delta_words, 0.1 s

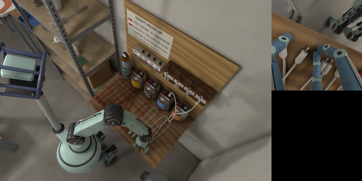R 25 1427 285, -21 97 -15, -67 -3 74, 42, tips 0 -68 147, 9 5 147, -8 5 146. Base. Camera 1444, 0 87 49, 100 0 0

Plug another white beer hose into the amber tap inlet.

R tipaway 0 open 1t500499500i500500500m500499500 B500500500
